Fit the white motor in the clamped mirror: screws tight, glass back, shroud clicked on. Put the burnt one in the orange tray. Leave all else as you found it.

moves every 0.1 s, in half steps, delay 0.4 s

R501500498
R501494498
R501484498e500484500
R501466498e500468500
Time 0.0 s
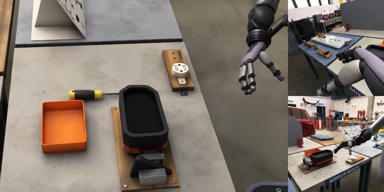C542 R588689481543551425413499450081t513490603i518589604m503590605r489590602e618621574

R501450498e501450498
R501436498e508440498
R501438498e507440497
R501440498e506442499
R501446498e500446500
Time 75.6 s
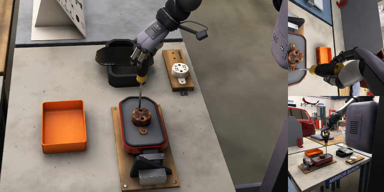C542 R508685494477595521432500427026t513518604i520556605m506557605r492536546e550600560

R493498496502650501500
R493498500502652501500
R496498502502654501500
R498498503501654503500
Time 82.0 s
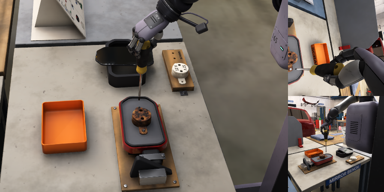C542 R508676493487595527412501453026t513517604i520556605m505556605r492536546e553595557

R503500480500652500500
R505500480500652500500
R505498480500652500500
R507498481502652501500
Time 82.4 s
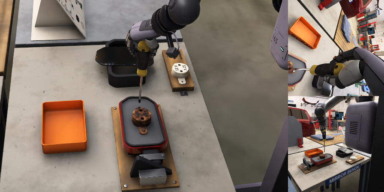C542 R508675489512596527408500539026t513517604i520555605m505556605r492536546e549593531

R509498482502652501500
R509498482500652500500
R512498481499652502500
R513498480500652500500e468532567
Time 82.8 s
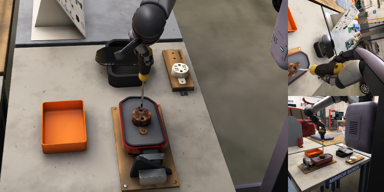C542 R509676485528596508472500596026t513517604i520555605m505556605r492536546e543603517

R514498478500654500500e464536607
R515498476500654500500e468546640
R513496475500654500500e480552654
R514494473500654500500e495556657
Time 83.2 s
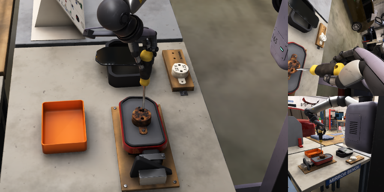C542 R510676481523596483557501582026t513517604i520555605m505556605r492536546e538611516

R512496472499654502500t501527491e512546648
R512504472497656501500e529514628
R509518477496628502500
R509534485494580501500
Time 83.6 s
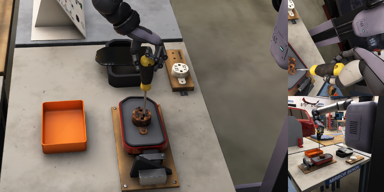C542 R511676477502596472600501508026t513517604i520556605m505556605r492536546e533618536

R505538491
hold
R501512498
hold
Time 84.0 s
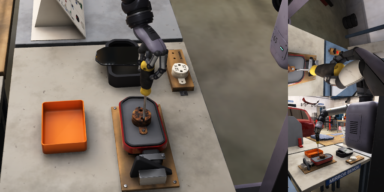C542 R511678473480596480574501432026t512517604i520555605m505556605r492536546e537622557

hold
hold
R504514498
R504526498502492501500
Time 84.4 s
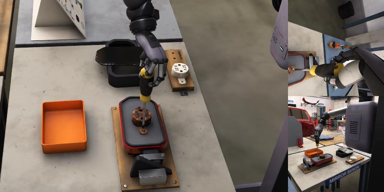C542 R511683473478596480568500426026t512517604i520555605m505556605r492536546e537623560

R503526502503452499500
R501514503502404501500
R497508505501366498500
R494508501501350498500
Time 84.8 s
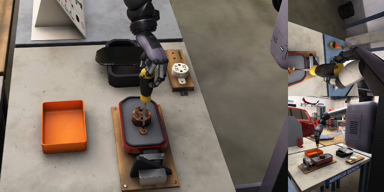C542 R512684473478596480568500426026t512517604i520555605m505556605r492536546e537623560

R493508500501346498500
R494506499501346498500t505528491i498488496
R494506499501344498500
R494506494501344498500e515486366
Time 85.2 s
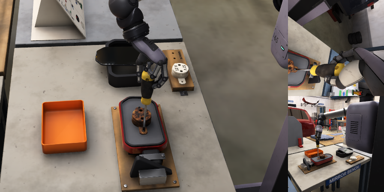C542 R512685474490596473596502471026t511517604i520555605m505556604r492536546e533628552

R495506492503344499500e531450373
R494504491503346499500e542428390
R495504492504346500500e544428421
R494504494503346499500e536434457
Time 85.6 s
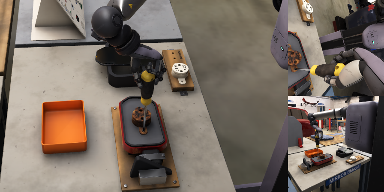C542 R511686474515595474583502556026t512517604i520555605m505556604r492536546e530632530

R497506493503344499500
R499506494502344501500
R502506492502344501500
R505504491500344500500
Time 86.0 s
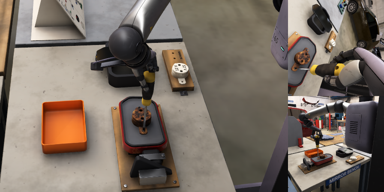C542 R511686473529596496510501600026t512517604i520555605m505556604r492536546e535623511

R507506493501344498500
R509506494501344498500
R512506496501344498500
R513506498500344500500
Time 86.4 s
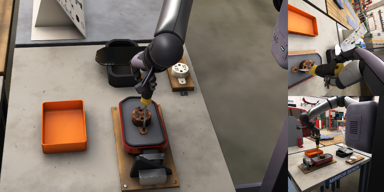C542 R510686473521596520429500570026t512517604i520555605m505556604r492536546e539612512

R512506500500344500500
R512504503500352500500
R511494502500394500500
R506484501500448500500
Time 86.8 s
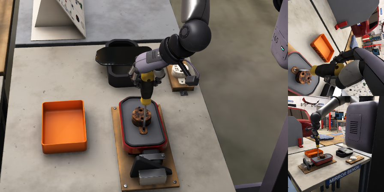C542 R510686472498596529401501489026t512517604i520555605m505556604r492536546e541604524

R499482497500526500500
R496486495500590500500
R494494494502632501500
R493498496501648503500e496508373
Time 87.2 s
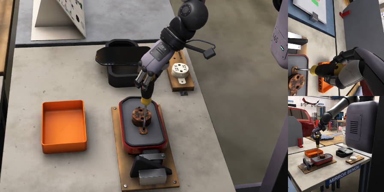C542 R511685472479596520435501424026t512517604i520555605m505556604r492536546e542602543

R494498499501654503500
R496498502501654503500
R499498506502654501500
R500498504502652501500
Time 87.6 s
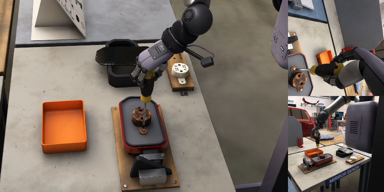C542 R510684472491596528407502463026t513517604i520555605m505556604r492536546e543600536

R500498507500652500500
R500498507500652500500
R502498508500652500500
R505498508500652500500
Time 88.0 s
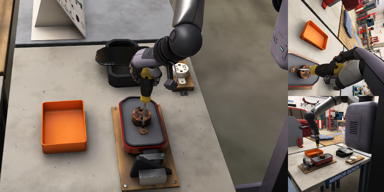C542 R510683473515596525413501550026t513517604i520555605m505556604r492536546e542605517

R506498509502652501500
R506498509502652501500
R507498507500652500500
R509498505500652500500e472514598
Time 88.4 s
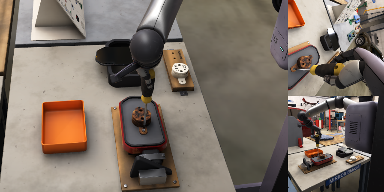C542 R511683473529596504484501599026t513517604i520555605m505556604r492536546e539615509

R511498502500654500500e472524633
R512498500501654498500e477544660
R510496499498654499500e492544669
R509494496498654499500
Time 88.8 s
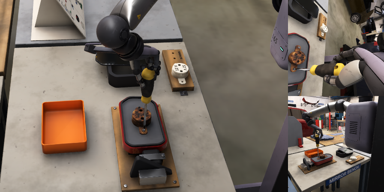C542 R511684474521596480566501575026t513517604i520555605m505556604r492536546e535621515

R509492494499654502500
R511492490499646502500
R510494492497604501500
R507496493496556500500
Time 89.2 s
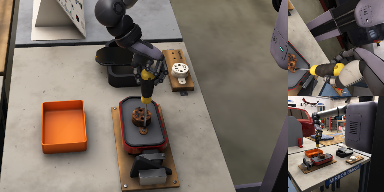C542 R512684473498596472600501497026t513517604i520555605m505556604r492536546e531626538

hold
hold
R501498498
hold
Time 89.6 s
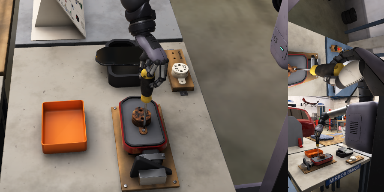C542 R512683473479596481571501429026t513517604i520555605m505556604r492536546e537622557

R503504499
R501516498503500502500
R500522500503474502500
R499516502503426502500
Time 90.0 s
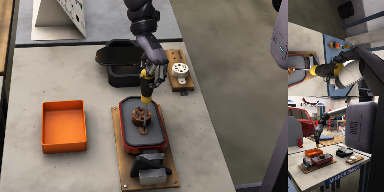C542 R512683473478596481567500426026t513517604i520555605m505556604r492536546e538621559

R497512505502382501500
R493512503500356500500
R492510502501346498500
R493510500501344498500
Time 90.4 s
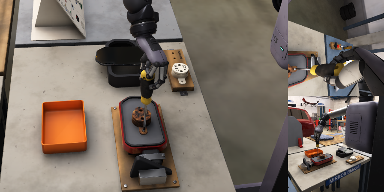C542 R512685473478596480572502431026t513517604i520555605m505556604r492536546e537622558

R494510499503344499500
R495510497503344499500
R494510494503344499500t503528491m499489497e519476373
R495510492503346499500e534444384
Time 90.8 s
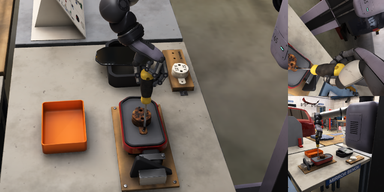C542 R511685474498596470600503503026t513517604i519555605m505556604r492536546e531629544

R494510491503346499500e545424401
R495510492503346499500e544428433
R495510492503344499500
R497510493503344499500
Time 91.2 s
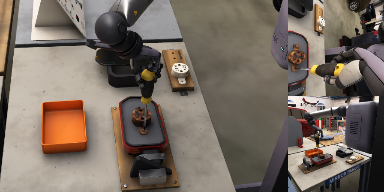C542 R511685474521596480560503580026t512517604i519555605m504556604r492536546e531630523

R500510493503344499500
R504510490503344499500
R505510491501344498500
R507510493501342498500
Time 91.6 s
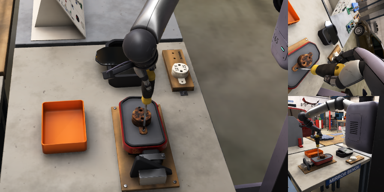C542 R510685473528596504477502597026t512517604i519555605m504556604r492536546e537617510

R510510495501342498500
R512510496501344498500
R513510498501344498500
R512510500501344498500
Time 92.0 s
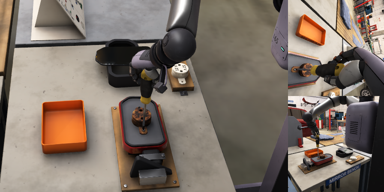C542 R510685473514596526410502544026t511517604i519555605m504556605r492536546e541608515

R511504502500370500500
R509492501500418500500
R503488499500488500500
R498488496500562500500
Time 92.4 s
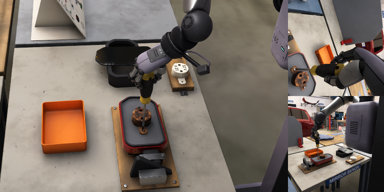C542 R510685472489596528410502457026t511517604i519555605m504556605r492536546e542602531

R494492494500614500500
R495494497500642500500
R494498499501650503500
R496498502501654503500
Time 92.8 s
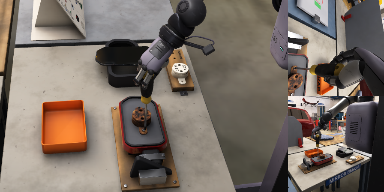C542 R511684472480596521433502426026t512517604i519556605m504556605r492536546e543602545

R498498503501654503500
R499498506500652500500
R500498507500652500500t502527491i499487496m501488495
R500498507500652500500
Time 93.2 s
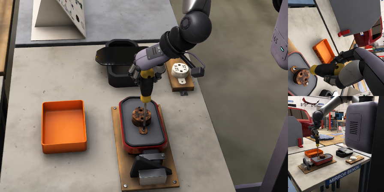C542 R510683472501596529400502496026t512517604i519556605m504556605r492536546e543600528

R502498508500652500500
R504498509500652500500
R505498508500652500500
R507498507500652500500
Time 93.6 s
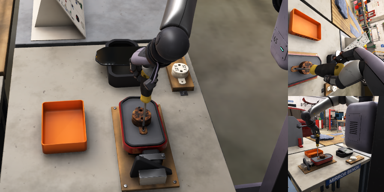C542 R510683473523596517434502575026t512517604i520555605m504556605r492536546e542607513

R507498507501652498500
R509498505501652498500
R510498504501654498500e472518614
R512498500500654500500e473532648
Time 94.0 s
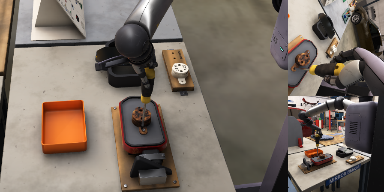C542 R511683473528596493517503599026t512517604i521555605m505556605r492536546e538617510

R512498500500654500500e482546667
R508496498500654500500e502530661
R509494494500654500500
R510492492499654502500
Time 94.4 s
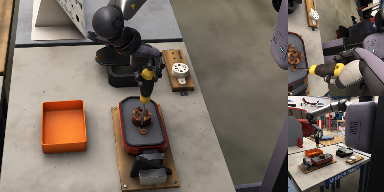C542 R511684473512596474587502550026t512517604i521555605m505556605r492536546e534620521

R511492490497626501500
R509494494496580500500
hold
hold
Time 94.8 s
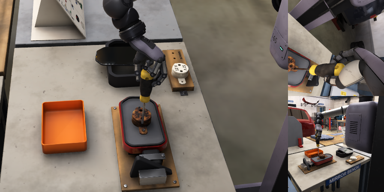C542 R511684473487596475593503464026t512517604i521555605m505556605r492536546e533625547

hold
hold
R503498499496498502500
R503498502493498503500
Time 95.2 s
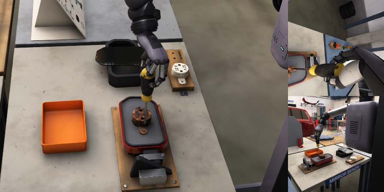C542 R512683473477596482567502426026t512517604i521555605m505556605r492536546e538619558

R502498501493498503500
hold
hold
hold
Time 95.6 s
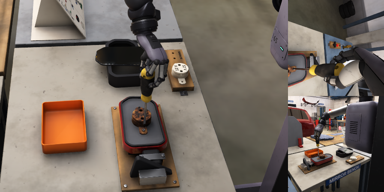C542 R512683473477595481567501426026t512517604i521555605m505556605r492536546e538620558

hold
R503508499
R503518499498492499500
R502520501500452500500t504527491m500487494
R496512502500404500500
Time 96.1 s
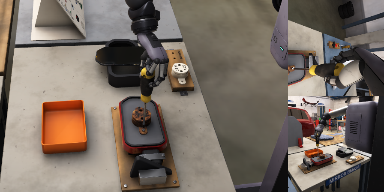C542 R512683473476595478568500427026t512517604i521555605m505556605r492536546e538620560

R493506503500366500500
R493504500501350498500
R494504499501346498500
R494504499501346498500
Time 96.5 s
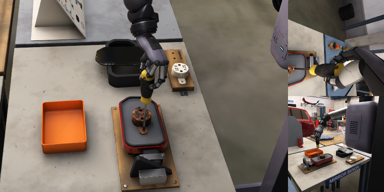C542 R512685473478595476573500431026t512517604i521555605m505556605r492536546e537623559

R493504496501346498500
R494504494503346499500e512502362
R496504491503344499500e525476375
R497504489502344501500e538442392
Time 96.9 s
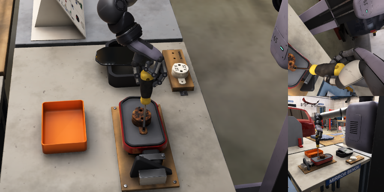C542 R511685474501595468600501504026t513517604i521555605m506556605r492536546e531630541

R497502489502344501500e547422412
R498504492503346502500e545420443
R499504494504346500500
R501504494504346500500
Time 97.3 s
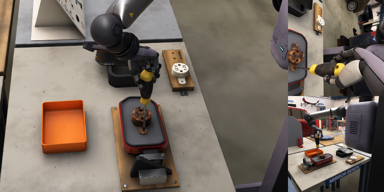C542 R511685474526594480560501580026t513517604i521555605m506556605r492536546e531630519

R502504492503344499500
R505504491502344501500
R509504494500344500500
R510504495500344500500
